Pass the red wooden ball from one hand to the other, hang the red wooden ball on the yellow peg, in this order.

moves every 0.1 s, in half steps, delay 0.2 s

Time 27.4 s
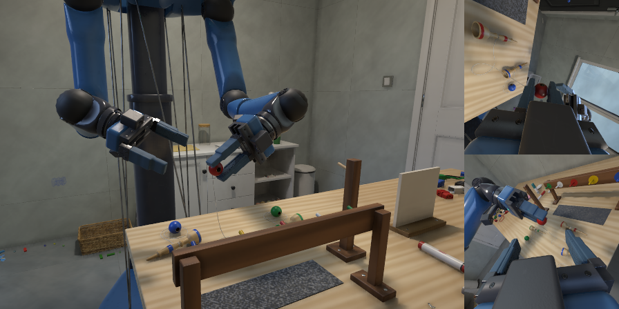C512 R474532394591540488471539413086e392518476 L492539388428555458452417473028e504508487

R566524490507510496500
R548518494503506497500
R530512495
R516506497
R506502498
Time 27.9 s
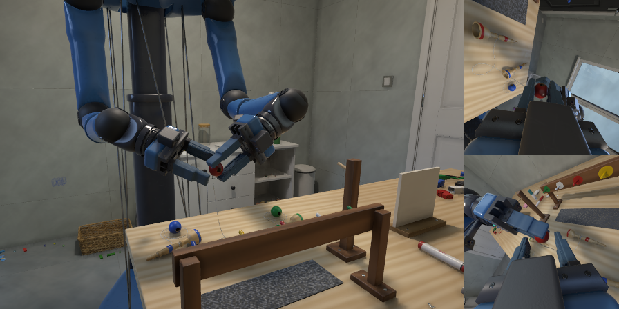C512 R492539391591537483466546418052e396518470 L492539388428555458452417473028e504508487

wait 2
R500498500500500500460
R500498500500500500460
R500500500500500500460
R500500500
R500498500500500500464
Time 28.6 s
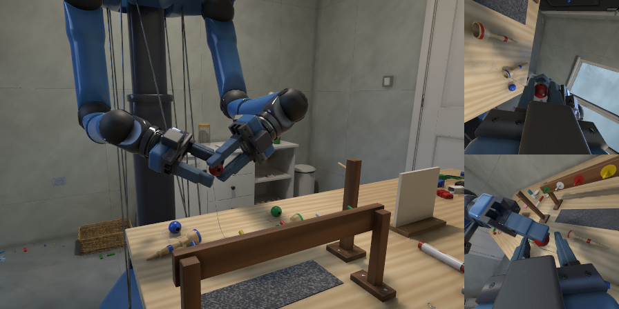C512 R494540391591537483466546418051e397518468 L492539388428555458452417473028e504508487

R501498502
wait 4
L498500501500500500528
hold
hold
hold
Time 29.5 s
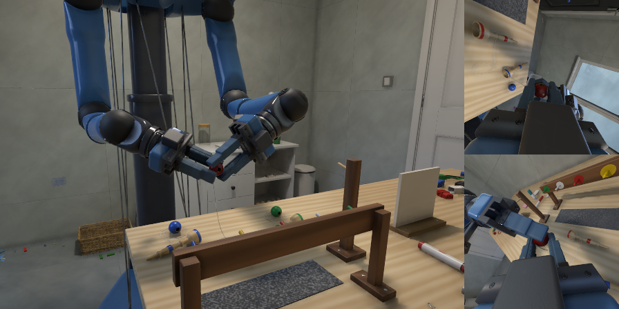C512 R494540391591537483466546418028e397518469 L492539388428555458452417473028e504508487

L500500500
hold
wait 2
L505496503
L511492507
L523482514
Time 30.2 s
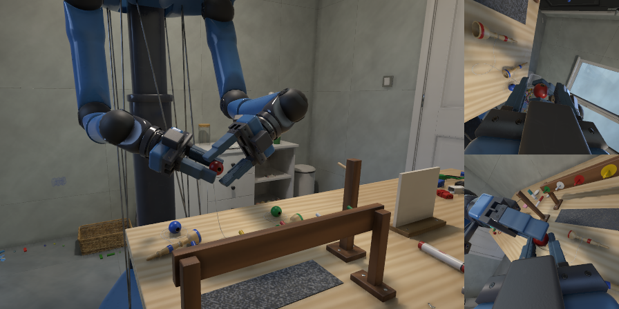C512 R494540391591537483466546418028e397518469 L492539388428555458452417473056e504508487

L539468524
R501500491501500502500 L552458532
R504504478500500508500 L559452536
R506510456501500516500 L556456533
R511514432504502526500 L541470523
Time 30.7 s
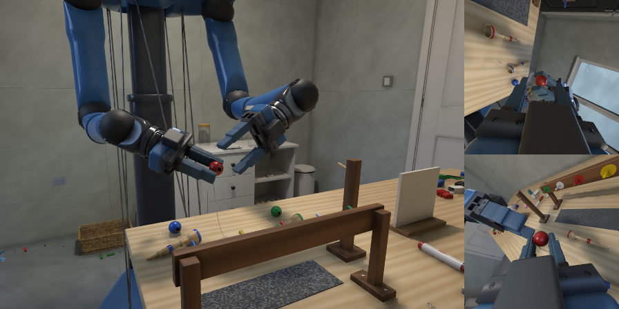C512 R494540390591537483466546418028e397518468 L500532393428555458452417473056e506509489

R513516412504502532500 L522484512
R513520404505502536500 L507494504
R511520405505502536500
R509516407502502533500
R511514419501502529500
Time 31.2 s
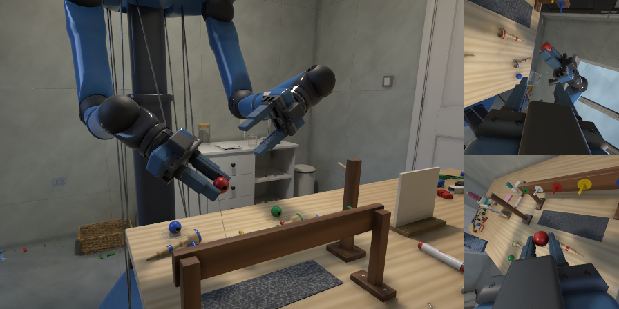C512 R497544371579559484455539420028e409512448 L510525399428555458452417473056e510508490

R514512435502502520500
R514510456502502512500
R511506474500502506500
R507502488
hold
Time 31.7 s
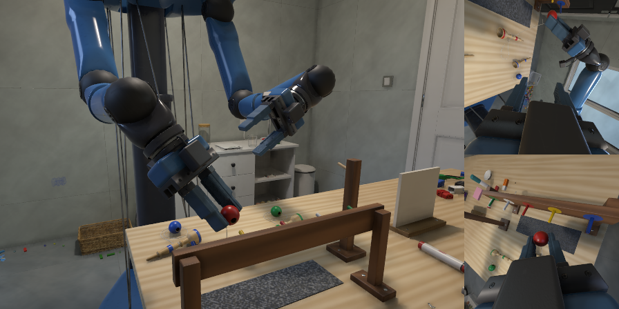C512 R500548350564576485446530421028e421497427 L510525399428555458452417473056e510508490

hold
hold
R500500500
R501500498
R503500495501498502500
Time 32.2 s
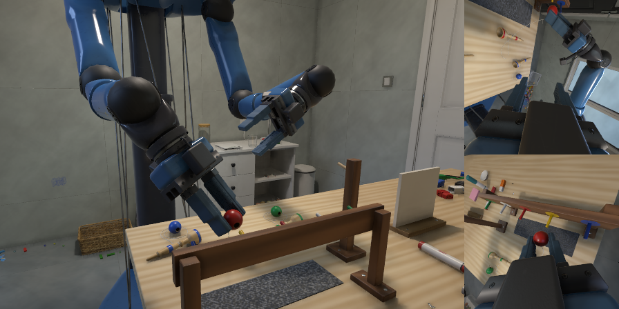C512 R501548349563576484445529422028e423495426 L509525399428555458452417473056e510508490

R502500493503498503500
R504500493504498505500
R504502493
R504502493
R503502491
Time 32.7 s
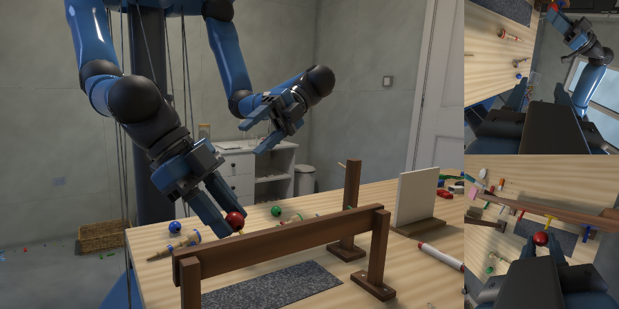C512 R501549347561578487446529421028e424492423 L510525399428555458452417473056e510508490

R505500490
R505502490
R503504491
R503502491
R503502491
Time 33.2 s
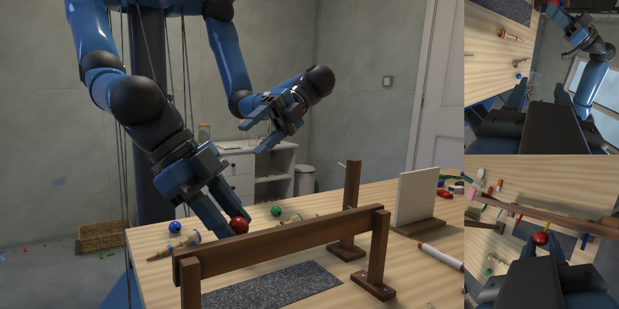C512 R503550345561578487446529421028e427488419 L510525399428555458452417473056e510508490

R505500490
R504502493
R505500494
R501500498
hold
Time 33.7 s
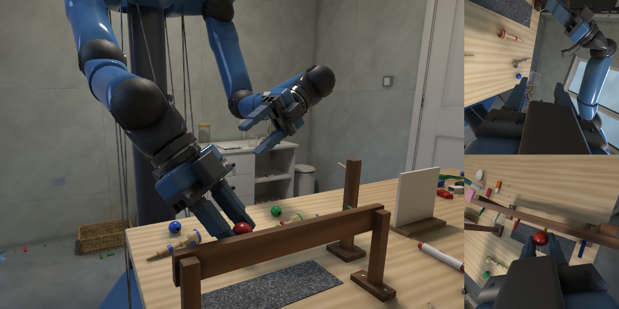C512 R504551342561578487446529421028e429482415 L510525399428555458452417473056e510508490

hold
hold
R500500500500500500510
hold
hold
hold
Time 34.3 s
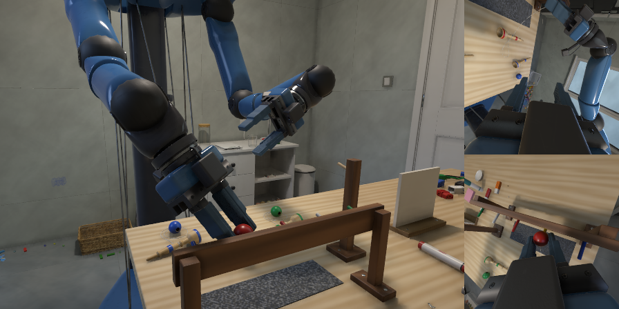C512 R504551341561578487446529421028e429481415 L510525399428555458452417473056e510508490

hold
hold
hold
hold
hold
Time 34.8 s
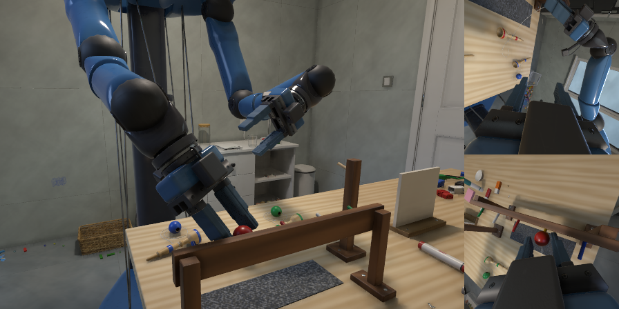C512 R504551341561578487446529421038e429481415 L510525399428555458452417473056e510508490

R494496502500500500540
R489494505500500500540
R481488512500500500540
R470482519500500500540
R464476532500500500540
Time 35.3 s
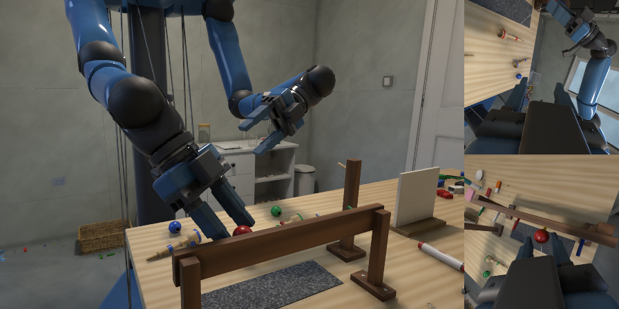C512 R503550342561578487446529421039e428484416 L510525398428555458452417473056e510508490

R463468545500500500535
R468464552
R473466554
R482474543
R489484526
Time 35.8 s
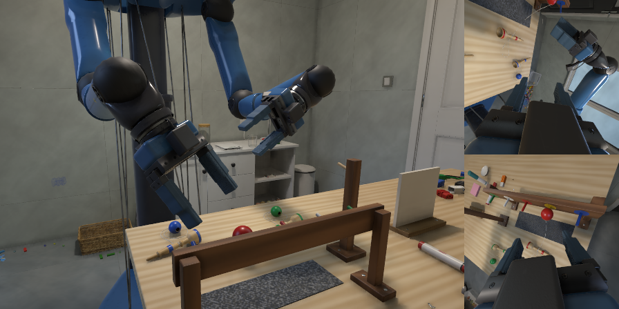C512 R493542353560578486445528421089e419499429 L509525399428555458452417473056e510508490

R495494512
hold
hold
hold
hold
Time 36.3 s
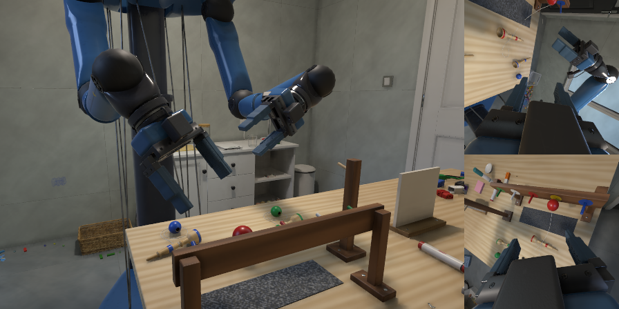C512 R491539358560579487445529421094e416504435 L510525399428555458452417473056e510508490

hold
R500498500
hold
hold
hold
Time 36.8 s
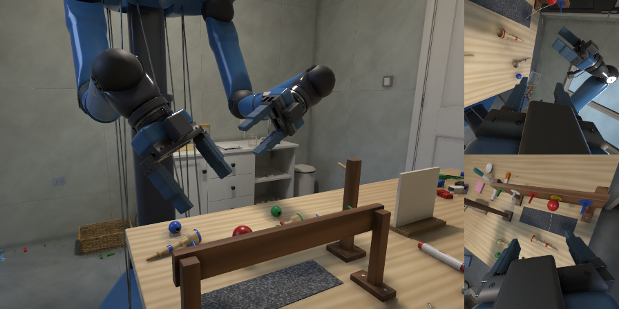C512 R491539358561578487445529421094e416504434 L510525399428555458452417473056e510508490

hold
hold
hold
hold
hold
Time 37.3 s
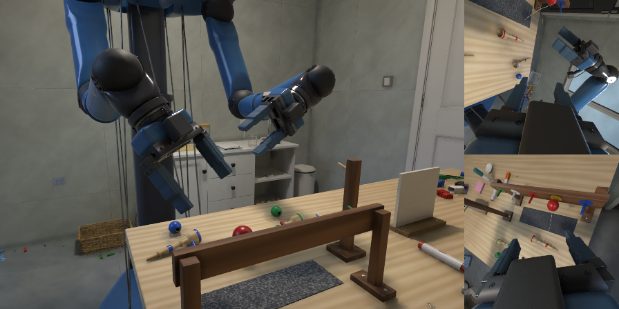C512 R491539358561579487445529421094e416504434 L510525399428555458452417473056e510508490

done
